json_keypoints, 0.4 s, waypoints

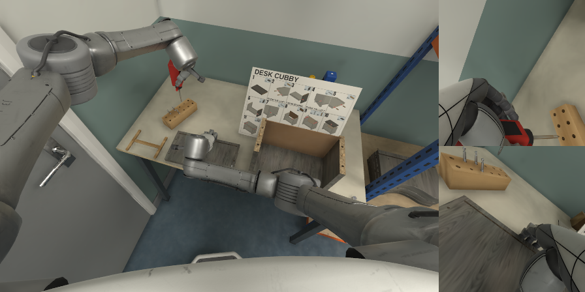R 609 18 806, -3 1 -100, 94 -35 -3, 104, tips 6 -37 116, 25 137 118, 6 136 118, -12 136 116. L 840 92 1024, 16 45 -88, -92 38 2, 35, tips 14 -24 134, 24 -76 136, 6 -75 135, -11 -72 131. Base. Head -5 56. Camera 128 -6 1574, 55 -5 -83, -9 -100 0
{"right": {"points": [612.5, 16.3, 925.9, 551.4, 39.3, 807.7, 667.3, -3.8, 804.2], "thumb": [5.9, -37.3, 115.9], "index": [24.8, 136.9, 117.5], "middle": [6.3, 136.1, 118.0], "ring": [-11.8, 135.8, 115.5]}, "left": {"points": [820.2, 37.9, 1129.3, 814.3, 102.6, 1024.7, 865.2, 81.6, 1023.3], "thumb": [14.2, -23.8, 133.6], "index": [23.6, -75.5, 135.7], "middle": [5.7, -74.8, 135.4], "ring": [-10.8, -72.4, 131.1]}, "base": [0.0, 0.0, 0.000], "head": [-0.089, 0.976]}

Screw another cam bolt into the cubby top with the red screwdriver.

{"right": {"points": [611.0, 16.5, 923.6, 551.4, 39.0, 804.6, 667.3, -4.1, 802.6], "thumb": [3.9, -30.2, 121.3], "index": [25.1, 135.9, 118.0], "middle": [5.8, 135.1, 119.1], "ring": [-11.5, 134.6, 116.4]}, "left": {"points": [819.5, 36.1, 1096.3, 821.4, 98.3, 991.8, 858.2, 82.9, 990.9], "thumb": [20.2, -72.8, 111.6], "index": [21.4, -45.1, 124.5], "middle": [6.1, -58.2, 129.1], "ring": [-10.4, -66.2, 129.4]}}
